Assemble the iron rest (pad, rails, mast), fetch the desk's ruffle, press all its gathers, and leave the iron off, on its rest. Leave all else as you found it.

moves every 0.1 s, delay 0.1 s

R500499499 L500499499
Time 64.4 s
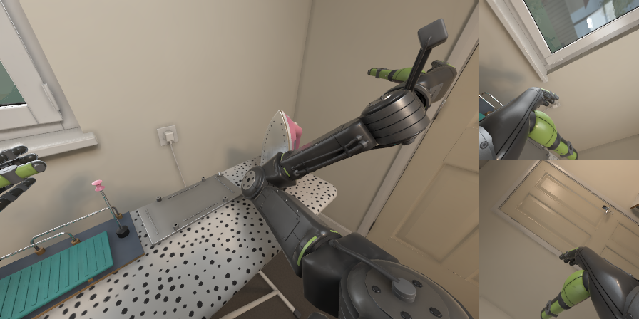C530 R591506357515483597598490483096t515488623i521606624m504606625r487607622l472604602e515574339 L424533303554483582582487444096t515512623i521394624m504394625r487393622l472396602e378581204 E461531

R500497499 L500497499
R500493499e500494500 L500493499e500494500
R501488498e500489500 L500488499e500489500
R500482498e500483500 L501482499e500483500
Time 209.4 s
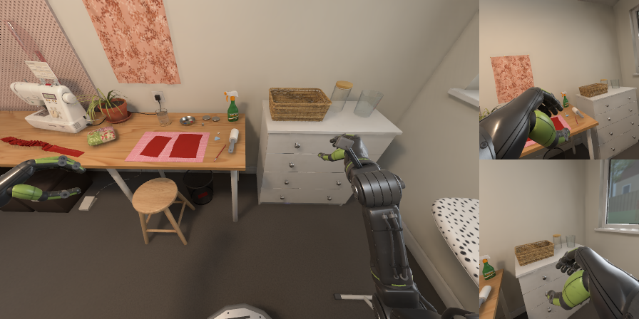C543 R570586354473562574573463558045t515516624i521577625m504577625r487578621l472580609e586624258 L399585321564564543493560421036t515478624i521427626m504428625r487427621l472425609e369564208 E494543

B495518551
B496516546
B496515542
B496513537
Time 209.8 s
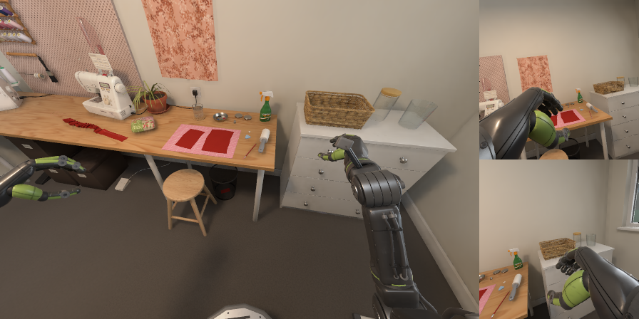C543 R570586354473562574573463558045t515516624i521577625m504577625r487578621l472580609e586624258 L399585321564564543493560421036t515478624i521427626m504428625r487427621l472425609e369564208 E494543

B497511531
B498509526
B498507520
B499505515
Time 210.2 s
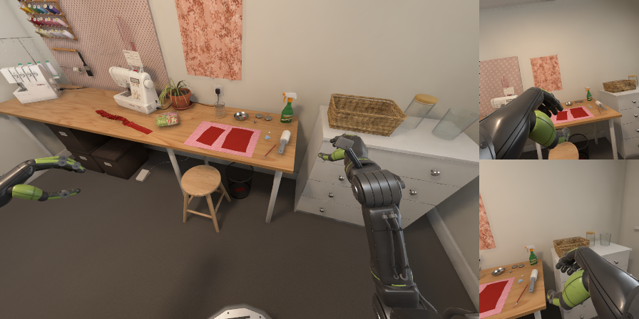C543 R570586354473562574573463558045t515516624i521577625m504577625r487578621l472580609e586624258 L399585321564564543493560421036t515478624i521427626m504428625r487427621l472425609e369564207 E494543

B499504509
hold
hold
hold
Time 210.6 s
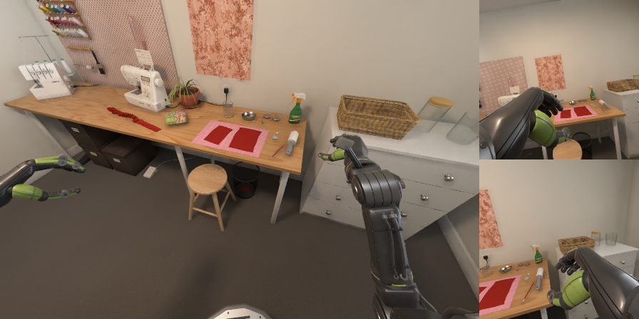C543 R570586354473562574573463558045t515516624i521577625m504577625r487578621l472580609e586624258 L399585321564564543493560420036t515478624i521427626m504428625r487427621l472425609e369564208 E494543

hold
hold
hold
hold
B501503499
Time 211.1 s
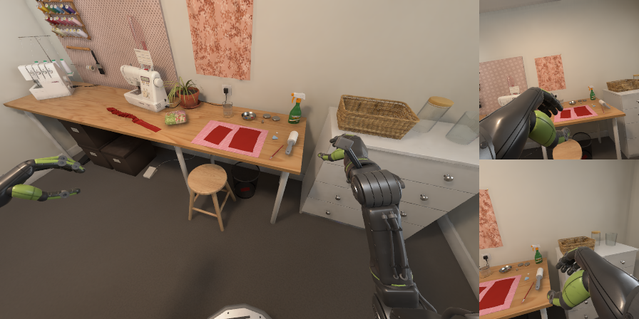C543 R570586354473562574573463558045t515516624i521577625m504577625r487578621l472580609e586624258 L398585321564564543493560420036t515478624i521427626m504428625r487427621l472425609e369564208 E494543

B503507498
B506513497
B509518496
B511523495
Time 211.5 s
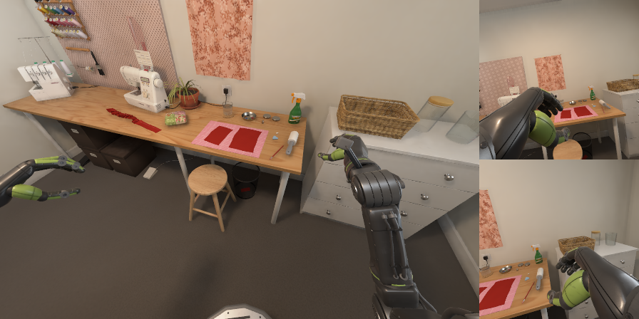C543 R569586354473561574573463558045t515516624i521577625m504577625r487578621l472580609e583624259 L398584321564564543493560421036t515478624i521427626m504428625r487427621l472425609e366564209 E494543

B514528493
B516533492
B518537491
B520542490
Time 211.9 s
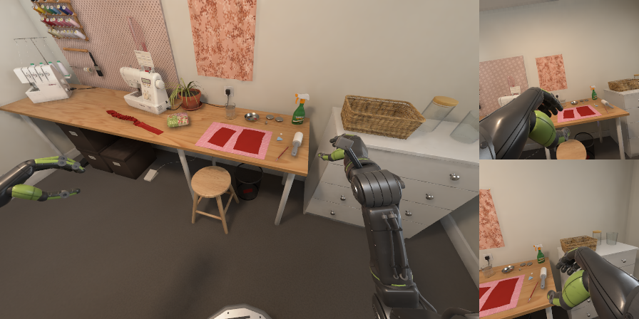C543 R570586354473562574573463558045t515516624i521577625m504577625r487578621l472580609e585624258 L398585321564564543493560421036t515478624i521427626m504428625r487427621l472425609e368564208 E494543

B521545489
B524549488
B526553487
B527556487
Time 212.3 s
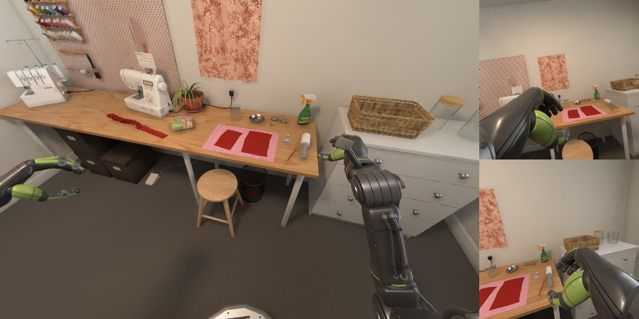C543 R570586354473562574573463558045t515516624i521577625m504577625r487578621l472580609e585624258 L398585321564564543493560421036t515478624i521427626m504428625r487427621l472425609e368564208 E494543

B528557486
B529559486
B530562485
B531564485
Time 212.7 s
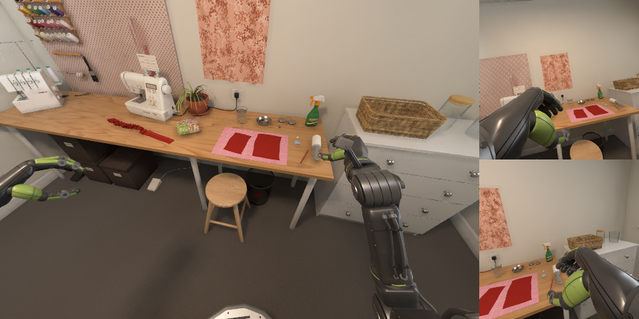C543 R570586354473562574573463558045t515516624i521577625m504577625r487578621l472580609e582624259 L398585321564564543493560420036t515478624i521427626m504428625r487427621l472425609e365564210 E494543

B532565484
B532565484
B532565484
B531564485
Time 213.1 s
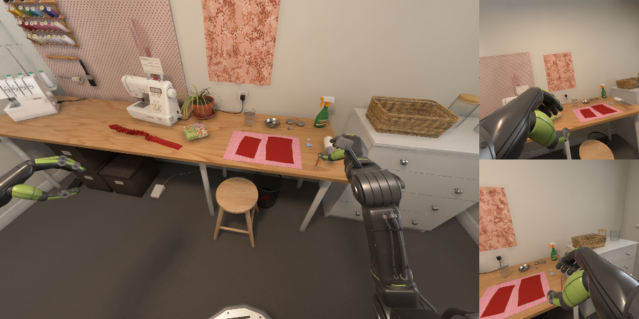C543 R570586354473562574573463558045t515516624i521577625m504577625r487578621l472580609e583624259 L398585321564564543493560420036t515478624i521427626m504428625r487427621l472425609e365564210 E494543

B531564484
B530561485
B530561485
B529559486
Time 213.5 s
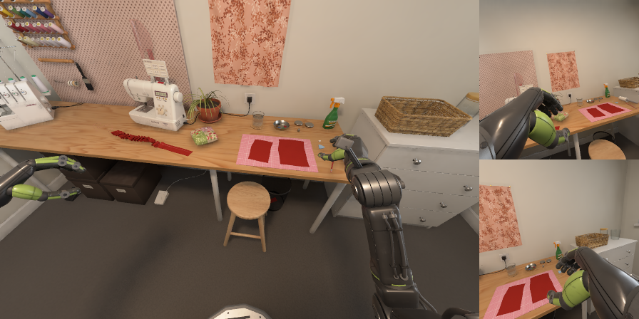C543 R570586354473562574573463558045t515516624i521577625m504577625r487578621l472580609e586624258 L399585321564564542493560420036t515478624i521427626m504428625r487427621l472425609e369564208 E494543

B527556486
B526554487
B524551488
B523547489
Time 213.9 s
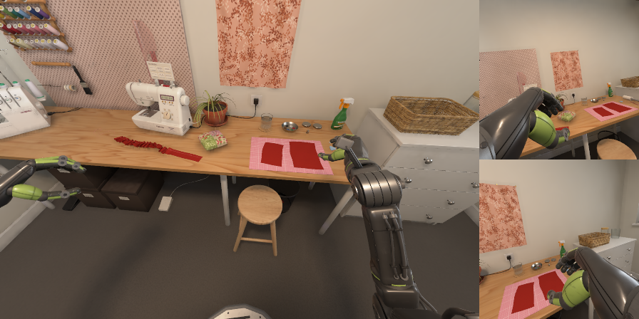C543 R570586354473562574573463558045t515516624i521577625m504577625r487578621l472580609e584624258 L399585321564564542493560420036t515478624i521427626m504428625r487427621l472425609e366563209 E494543

B521543490
B519539490
B516534491
B514529493
